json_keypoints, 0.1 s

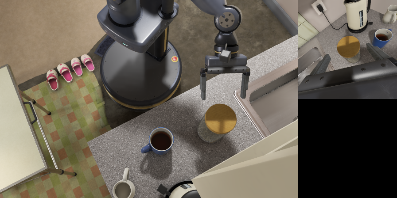R 247 580 241, 59 49 -64, 63 -77 -1, 110. Camera 591 581 992, -25 -22 -94, -61 79 -2
{"arm": {"points": [175.8, 521.6, 317.8, 205.6, 630.5, 241.2, 287.9, 529.9, 240.4]}}

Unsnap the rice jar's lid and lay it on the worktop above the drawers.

{"arm": {"points": [179.7, 525.6, 309.1, 209.6, 634.5, 232.5, 291.8, 533.9, 231.7]}}
